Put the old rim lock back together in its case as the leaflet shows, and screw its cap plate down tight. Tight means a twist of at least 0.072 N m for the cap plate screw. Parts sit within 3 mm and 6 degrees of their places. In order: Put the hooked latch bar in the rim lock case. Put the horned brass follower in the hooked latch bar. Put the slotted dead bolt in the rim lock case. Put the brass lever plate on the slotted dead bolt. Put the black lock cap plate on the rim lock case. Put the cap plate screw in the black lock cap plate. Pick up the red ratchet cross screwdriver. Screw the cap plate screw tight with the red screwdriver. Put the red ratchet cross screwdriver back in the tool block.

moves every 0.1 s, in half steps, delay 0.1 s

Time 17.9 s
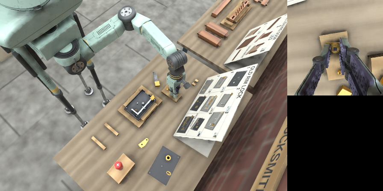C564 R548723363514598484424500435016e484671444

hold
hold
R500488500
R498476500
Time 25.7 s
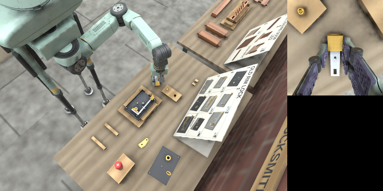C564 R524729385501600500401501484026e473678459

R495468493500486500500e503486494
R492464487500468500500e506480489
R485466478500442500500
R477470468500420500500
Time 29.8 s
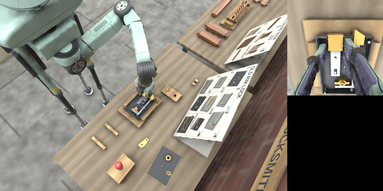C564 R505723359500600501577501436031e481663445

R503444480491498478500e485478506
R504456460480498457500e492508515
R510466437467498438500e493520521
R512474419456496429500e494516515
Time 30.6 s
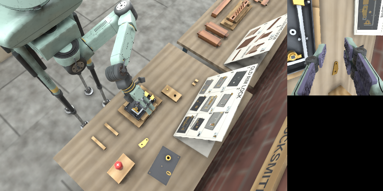C564 R509708331555577466560436453034e481663444

R505524387513498545500
R503534403537496564500
R498542423548498568500
R495544443548498560500
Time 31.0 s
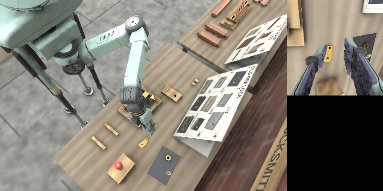C564 R510714309526594479579467448034e495662416

R496540463534498542500
R499534482517500519500
R503518496505500505500
R500506500
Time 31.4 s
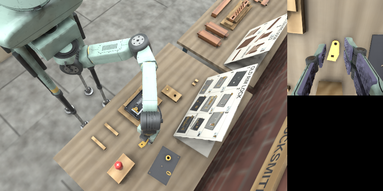C564 R509722302500600500583500444034e500666392

hold
hold
R502508500
R502516500
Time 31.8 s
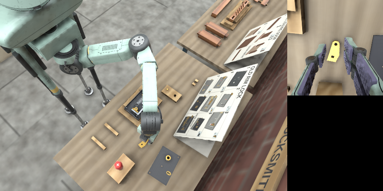C564 R509722302500600500583500445034e500667392

R502528502
R502532502e506520501
R502526500500500498500e506520503
R500516500e502508500
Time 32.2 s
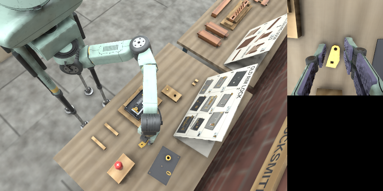C564 R510728302500600500583500445034e501669392

R500508500e500502498
hold
R500502500500500500466
hold
hold
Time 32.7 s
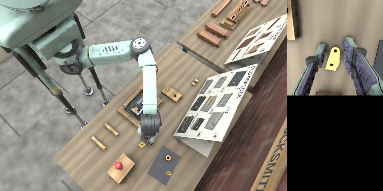C564 R510729302501600500583500445034e501670392

hold
hold
hold
hold
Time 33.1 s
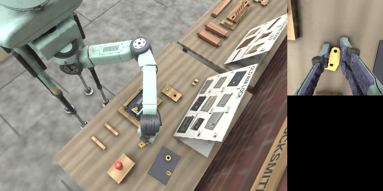C564 R509729302501600500583500445018e501671392

hold
hold
hold
R500490500
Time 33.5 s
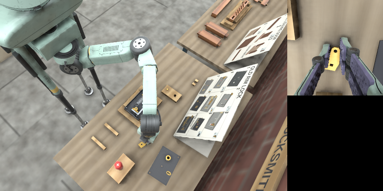C564 R509729302501600500583499445017e501671392

R500480502500502500500
R499468508500514500500
R496464516500532500500
R491466531500558502500
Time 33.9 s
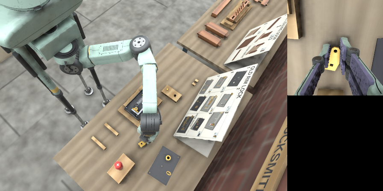C564 R509726303501600500581499441017e501669393

R487470543500580502500
R487478549500590500500
R487484549502594500500
R487488549502594500500e501524545
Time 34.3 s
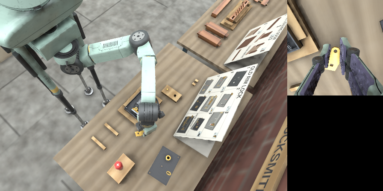C564 R507719311501600499540499408017e500669401

R487490549502594500500
R486492550502598500500e493504547
R486494550502596502500e487488549
R486496550500596502500
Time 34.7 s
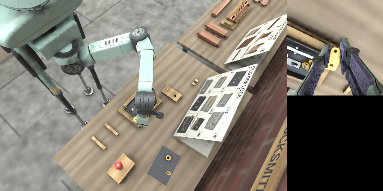C564 R504717321501600500472500404017e499672410

R487498549500594502500e485494548
R487498549500594500500e485498546
R487498549500594500500e483496548
R486502550500598500500e480498550
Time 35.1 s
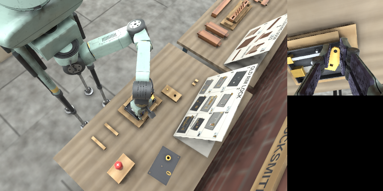C564 R501717332500600499417500444017e496671421

R486502550502596500500e481502546
R487504549502592500500e479498545
R487506543500582502500e482506540
R491508531500562502500
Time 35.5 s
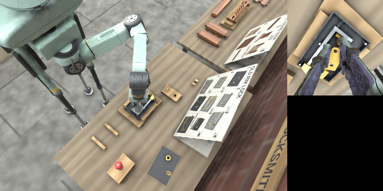C564 R498717342500600500401500511017e492671432

R495510519500540500500
R499506508502520500500
R500502502
hold
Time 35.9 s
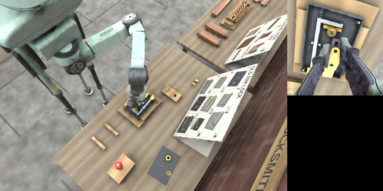C564 R496719347499600500409500542017e490674436

hold
R498504500
R498508500498502498500
R498508500
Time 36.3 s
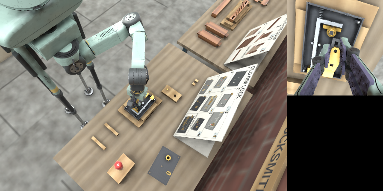C564 R496719347499600500410499543017e490674436

R500508500500500500500
R500510500
R500510500
R500506500
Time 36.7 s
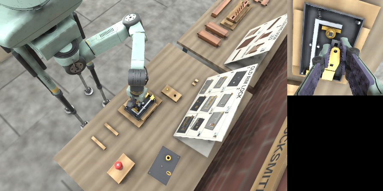C564 R496721347500600500410500543017e490675436

hold
hold
hold
R500504500
R500508498500502500510
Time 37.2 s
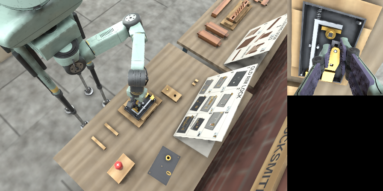C564 R496722347500600500410500543017e490676436

R500506498500502500506
hold
hold
hold
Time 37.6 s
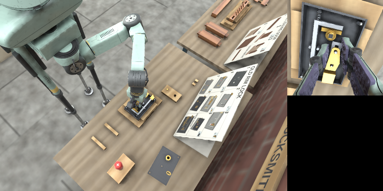C564 R496723347500600500410500544024e491676436

hold
R500474502
R500450498498502498518
R511444481490512484500
R522452463483524467500
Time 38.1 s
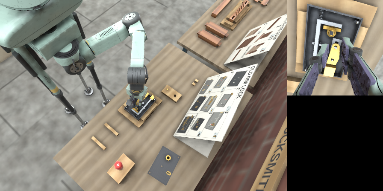C564 R496716346502600498411502545027e490674436

R533464444477536450500
R541472429473546435500
R547480420476550432500
R550482413482552433500
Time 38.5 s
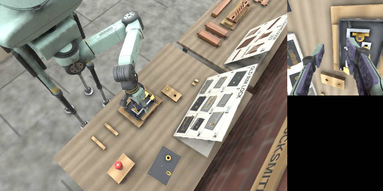C564 R504709334536591477435542564042e490672436

R553488403495556441500
R557494393510560451500
R559502390524562461500
R559508390535562471500
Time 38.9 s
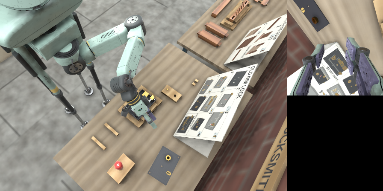C564 R516707313554573458486557581042e493673430

R558514396546560489500
R553520407555556508500e524478370
R542522421555548523500e518490357
R532524436552542530500e508500354
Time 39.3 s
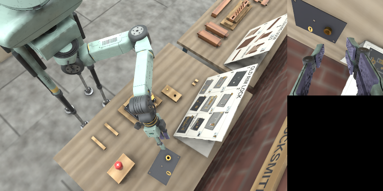C564 R528710292539585466526526593042e499668407

R526526447548536532500e498510354
R520530459540532532500
R518534464536526530500
R512534474529520525500
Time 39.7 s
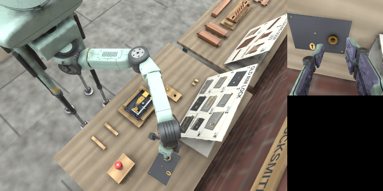C564 R533716282510599490546505589042e500670377

R505532483516512515500
R503522494507506505500
hold
hold
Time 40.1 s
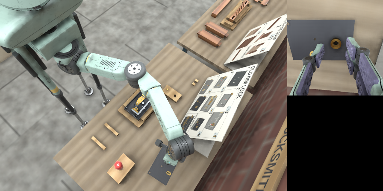C564 R534721279499600500553500585042e496674359

hold
hold
R502502500
R502510500
R502520500
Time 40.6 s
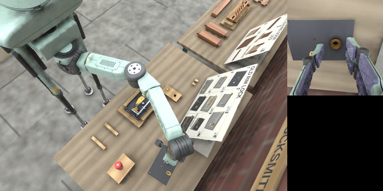C564 R534721279500600500553500585042e496674359

R502530502498498500500
R502532502
R500526500500500500500
R498516498
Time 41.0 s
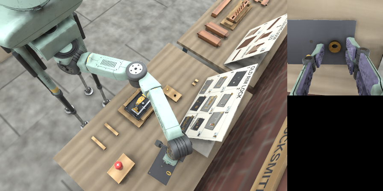C564 R535727279500600500552500585042e497676361

R498508500
R500502500
hold
R500500500500500500460
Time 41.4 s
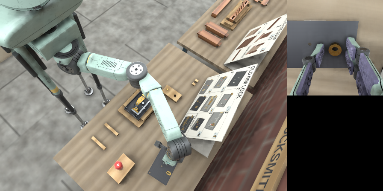C564 R535729279500600500552500585042e497677361

R500500500500500500460
R500500500500500500460
hold
hold
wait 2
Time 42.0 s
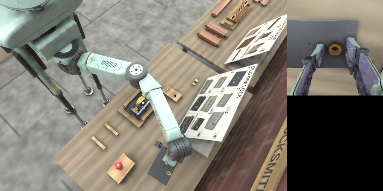C564 R535729279500600500552500585041e497677361

R500500500500500500463
hold
hold
hold
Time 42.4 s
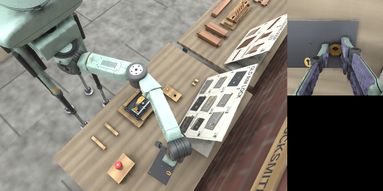C564 R535729279500600500552500585022e497677361

hold
hold
hold
R500490500
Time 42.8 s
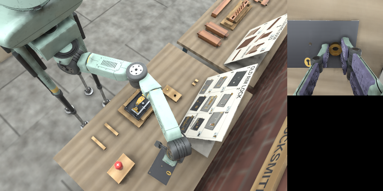C564 R535729279500600500552500585022e497677361

R500478502
R495462507
R487454520498498500500
R468446550498490500500
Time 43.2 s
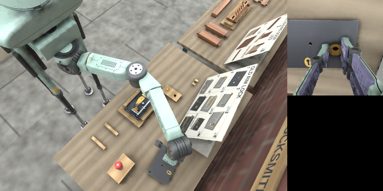C564 R534725280500600500552500585022e497675361

R449446581500478502500
R436454601500456502500
R433466605501434504500
R436478600501414504500
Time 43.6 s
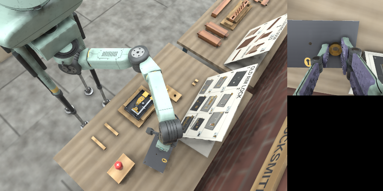C564 R525715294502600499537500593022e500668381

R444486589501404504500
R452492576501400504500
R457494566500398502500
R463496557500400502500e487488561
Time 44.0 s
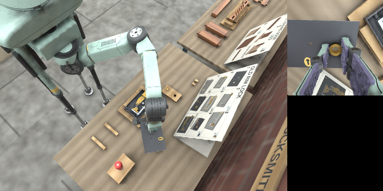C564 R512712313501600500471500596022e498662402

R466496553500398502500e487494557
R470500550500398502500e490504551
R473500546500400502500e487500547
R473500542500400502500e485496544
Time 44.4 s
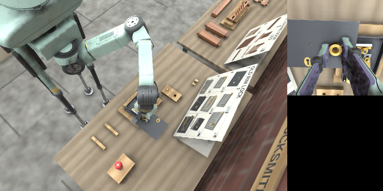C564 R505711324500600500415500553022e495659414

R474500540500400500500e488502541
R474502538502398500500e484494538
R476506537500402500500e488506537
R479506533500406500500e487502534
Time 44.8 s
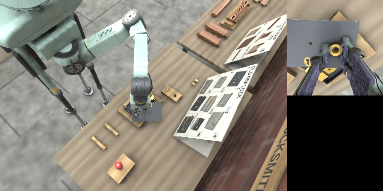C564 R499712333500600500402500482022e491659423

R481508531500412500500e487504530
R486508522502434500500e497514520
R492508513500458500500e500516510
R497506506500480500500
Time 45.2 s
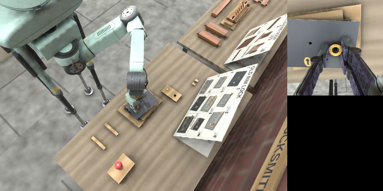C564 R495714339500600500430500429022e489661429

hold
R500498500502500500500
hold
hold
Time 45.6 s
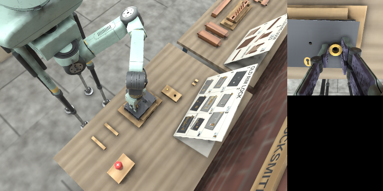C564 R495715340499600500437500423022e489662430

R500500500500498498500
R500502500
R500504500502498498500
R498506500502498498500
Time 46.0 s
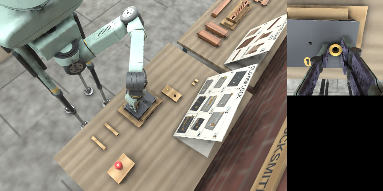C564 R495715340500600500437500422022e489662430

R498512500
R500520500500498500500
R500520500
R500514500
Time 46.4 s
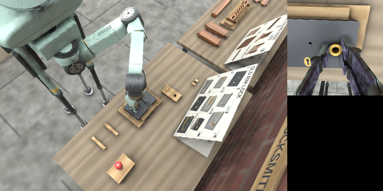C564 R495718340500600501438501421022e490662429

hold
hold
R500502500500500500512
hold
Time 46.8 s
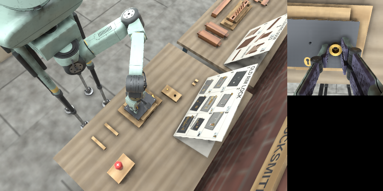C564 R495720340500600501439501421022e490663430

R500500500
hold
hold
hold
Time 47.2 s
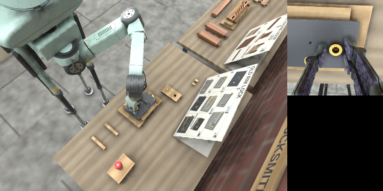C564 R495720340500600501439501421034e490663430

R500484500
R502466500498500498490
R511458508490496484500
R526462516481492467500
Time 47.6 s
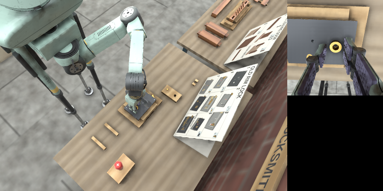C564 R495715340502600500439501421030e489662430

R544470527470488447500
R559476535462482433500e431512605
R574480548464478434500e430528603
R588484560470474443500
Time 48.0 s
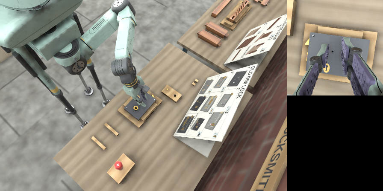C564 R505709347542589481449505414024e478660446

R595496569482470471500
R598506574494468501500
R585516566508470540500
R570522557516474569500
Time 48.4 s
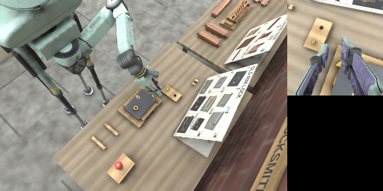C564 R525709361557580484469503405024e468667459

R550528542516482581500
R536532532515486575500
R523530520512490552500
R513526510506494529500
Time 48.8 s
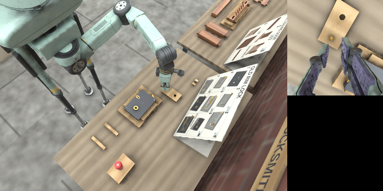C564 R535715370508600498482500402024e479666448

R503518505502498512500
R500506502502500502500
hold
hold
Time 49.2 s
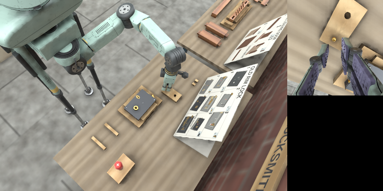C564 R536718371500600500483500401024e483667444

R502508500
R504518501
R506530503
R506532503500500498500
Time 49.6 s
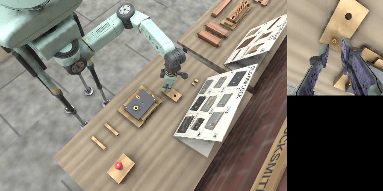C564 R536720371500600500483500401024e483668444

R504526501
R500518500
hold
R500502500
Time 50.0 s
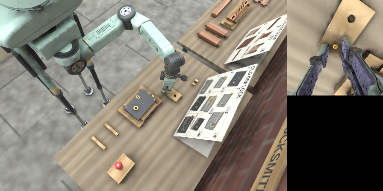C564 R537725371500600500483500401024e484670444

hold
R500500500500500500476
R500500500
hold
hold
